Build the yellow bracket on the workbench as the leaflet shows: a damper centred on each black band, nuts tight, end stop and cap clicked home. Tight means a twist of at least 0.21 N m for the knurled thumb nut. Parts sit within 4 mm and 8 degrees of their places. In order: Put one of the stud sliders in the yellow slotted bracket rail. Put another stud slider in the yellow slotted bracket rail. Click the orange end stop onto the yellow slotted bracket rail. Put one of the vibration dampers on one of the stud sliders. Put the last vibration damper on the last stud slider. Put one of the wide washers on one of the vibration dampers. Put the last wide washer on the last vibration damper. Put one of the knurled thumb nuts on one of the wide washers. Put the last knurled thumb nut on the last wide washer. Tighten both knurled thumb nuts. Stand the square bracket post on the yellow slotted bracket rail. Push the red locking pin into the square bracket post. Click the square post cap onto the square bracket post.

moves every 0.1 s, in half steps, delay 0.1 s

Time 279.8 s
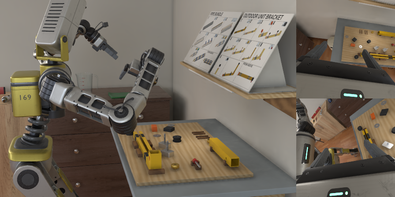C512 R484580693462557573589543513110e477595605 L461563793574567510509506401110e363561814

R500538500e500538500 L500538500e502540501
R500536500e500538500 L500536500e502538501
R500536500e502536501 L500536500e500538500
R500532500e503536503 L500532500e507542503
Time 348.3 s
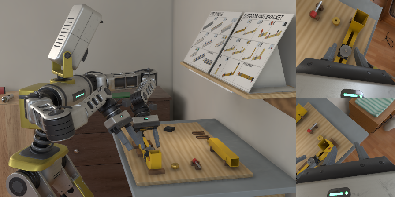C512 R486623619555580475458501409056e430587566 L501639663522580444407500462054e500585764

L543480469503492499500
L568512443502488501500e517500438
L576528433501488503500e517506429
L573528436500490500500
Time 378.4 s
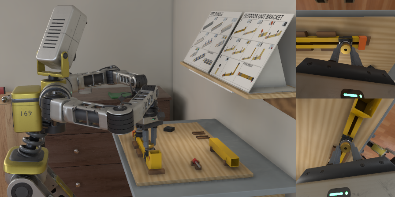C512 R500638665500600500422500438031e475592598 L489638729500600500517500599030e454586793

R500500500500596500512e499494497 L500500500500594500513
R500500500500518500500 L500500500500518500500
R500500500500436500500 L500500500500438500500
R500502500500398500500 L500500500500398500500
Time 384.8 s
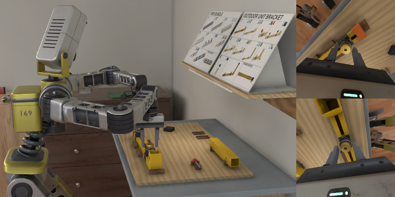C512 R500638665500600500401500488043e475592598 L489638729499600500566501575043e454587793

R500500500500390500500 L500500500500390500500
R500500500500388500500 L500502500502390501500
R500500500500388500500e499494497 L500502500502390501500
R500500500500390500500 L500500500500390500500
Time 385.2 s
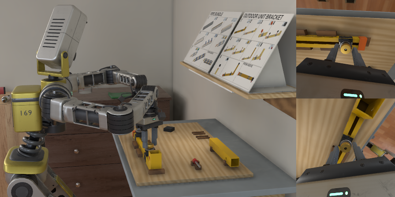C512 R500638665500600500439500421043e475593598 L489638729499600500492500600043e454586793

R500500500500390500500 L500498500500390500500e497488503
R500502500499390502500 L500500500500388500500
R500500500500390500500e500496500 L500500500500388500500
R500498500500388500500 L500498500500390500500
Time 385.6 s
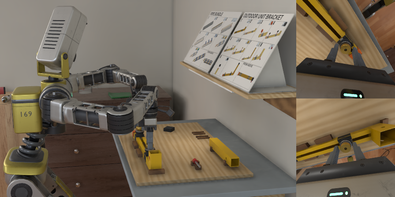C512 R500639665499600500517500401043e475593598 L489638729500600500421500562043e454585793

R498500499500388500500 L500500500500390500500
R500502500500390500500 L500502500500390500500
R500500500500390500500 L500500500502390501500
R500500500500390500500 L500498500502390501500
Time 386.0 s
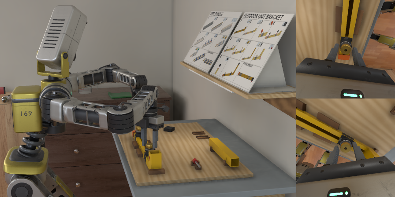C512 R500638665500600500584500446043e475592598 L489638729500600499401500484043e454584793

R500500500500390500500 L500500500500390500500
R500500500500390500500 L500500500500390500500
R500500500499390502500e499494497 L500500500500388500500
R500500500499390502500 L500500500500388500500
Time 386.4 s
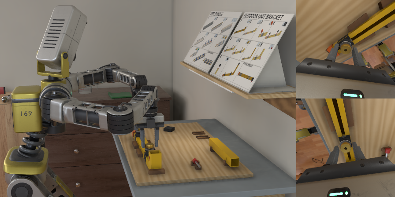C512 R500638665500600500597500525043e475593598 L489638730500600500445500417043e454583793

R500500500500388500500 L500502500500390500500
R500500500500388500500 L500502500500390500500
R502498501500390500500 L500500500500390500500e498490499
R500500500500390500500 L500498500500390500500
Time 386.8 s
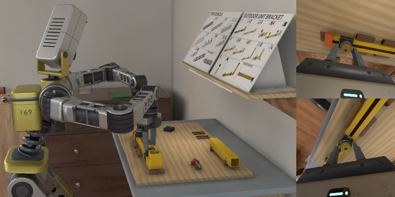C512 R500638665500600500546500589043e475592598 L489638729500600500525500403043e454582793

R500500500500390500500e500496500 L500498500501390503500
R500500500499390502500 L500500500499390502500
R500500500499390502500 L500500500500390500500
R500500500499390502500 L500500500502390501500
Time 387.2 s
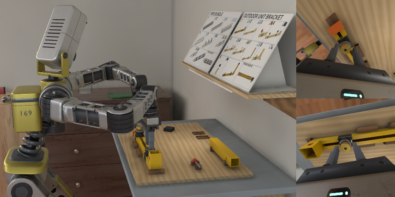C512 R500638665500600500466500594043e475592598 L489638729499600499588500452043e453580792

R500500500500396500500 L500500500502396501500
R500500500500434500500 L500500500500434500500
hold
R500500500
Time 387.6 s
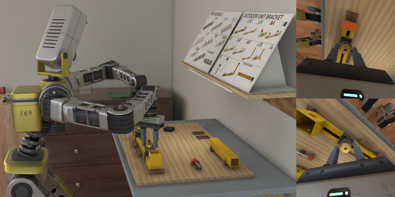C512 R500638665500600500414500551043e475592598 L489638729500600500598500519043e453579792

L500500500500500500500
hold
hold
R500500500500546500460 L500500500500546500460
R500500500500592500460 L500500500500592500460e500500500
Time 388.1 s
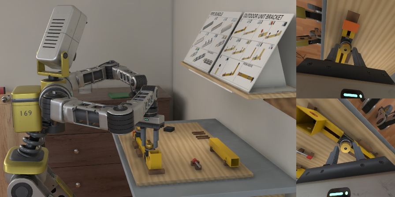C512 R500638665500600499416500554043e475592598 L489638729500600500599500517043e453579792

R500500500500608500465e498494495 L500500500500610500460
R500500500501610498500 L500500500500610500500
R500500500501610498500 L500500500500610500500
R500500500500610500500 L500500500498610499500
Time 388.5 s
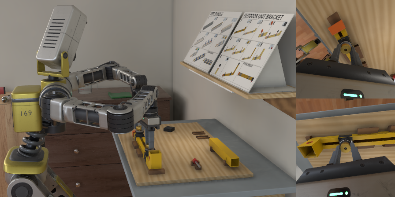C512 R500638665500600500480500598030e475592598 L489638729499600500580500440030e454580792

R500500500500612500500 L500500500498612499500
R500500500500612500500 L502500501500612500500
R500500500501610498500 L502500501500610500500
R500500500500610500500 L500500500498610499500e500502500
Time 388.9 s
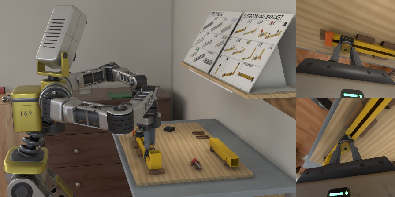C512 R500638665500600500559500581030e475592598 L489638729499600500510500400030e454582792

R500500500498610499500 L500500500499610497500
R500500500498610499500e502490501 L500500500499612497500
R500500500500610500500 L502500501498612499500e500504500
R501500498500612500500 L502500501500610500500
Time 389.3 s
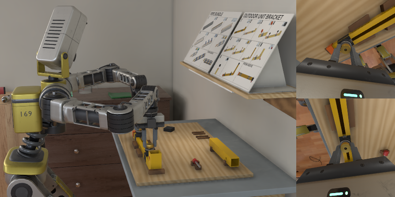C512 R500639665500600500599500512030e475592598 L489638730500600500433500425030e454583793

R500500500498612499500 L501500498498610499500
R500500500498610499500 L500500500498610499500
R500500500500610500500 L500500500500610500500
R500500500500610500500 L500500500500610500500
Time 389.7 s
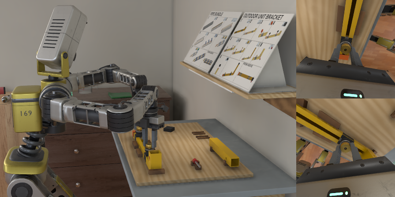C512 R500639665500600500576500435030e475591598 L489638729499600499400499498030e454584793

R500500500500610500500 L500500500500612500500
R500500500500612500500 L500500500498612499500e500500500
R500500500500612500500 L500500500498610499500
R500500500500610500500 L500500500500610500500
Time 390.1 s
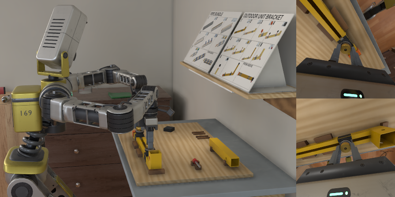C512 R500639665500600500503500400030e475592598 L489638729500600500431500573030e454585793

R500500500500610500500 L500500500500610500500
R500500500500610500500 L500500500500612500500
R500500500500610500500 L500500500500612500500
R500500500500612500500 L500500500500610500500
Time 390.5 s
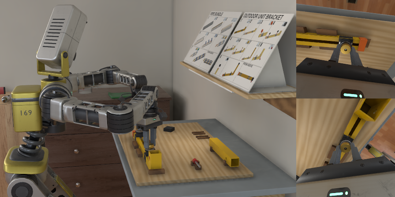C512 R500639665500600500429500430030e475592598 L489638729500600500507500600030e454586793

R500500500500612500500 L500500500500610500500e501498498
R499500502500596500513 L499500502500596500513
R500500500500520500500 L499500502500520500500
R500500500500438500500e500494500 L500500500500438500500
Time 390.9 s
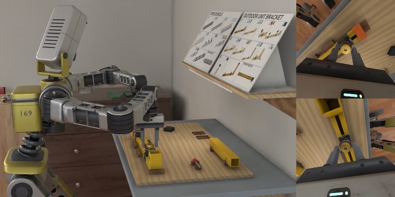C512 R500639665500600500400500493043e475593598 L489638730500600500570500572043e454587793

R500500500500400500500 L500500500500400500500
R500500500499392502500 L500500500500392500500
R500502500499392502500 L500500500499392502500
R500500500500392500500 L500500500499392502500e502492496
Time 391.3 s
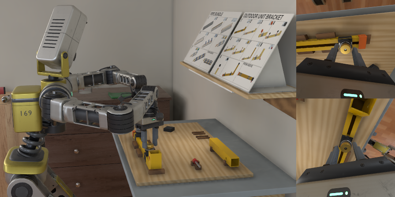C512 R500639665500600499430499429043e475592598 L489638730500600499504501600043e454586793

R500500500500392500500 L500500500502392501500
R500500500500392500500 L500500500502392501500
R500500500500392500500 L500500500500392500500
R500500500500392500500 L500500500500392500500
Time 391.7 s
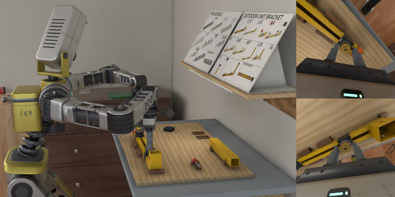C512 R500639665500600500503500400043e475593598 L489638730499600500431500572043e454585793

R500500500500394500500e500494500 L500500500500394500500
R500500500499394502500 L500500500500394500500
R500498500499392502500 L500500500500392500500e501492498
R500500500502392501500 L500500500500392500500
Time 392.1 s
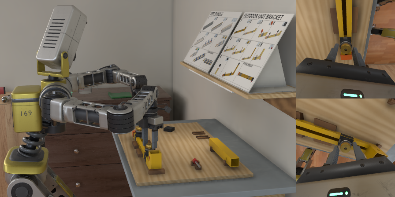C512 R500639665500600499574500433043e475592598 L489638730500600500400500501043e454585793

R500502500502392501500 L500500500500392500500
R498502499500392500500 L500502500500392500500
R500500500500392500500 L500500500500392500500e498490499
R500498500500392500500e500500500 L500500500502392501500
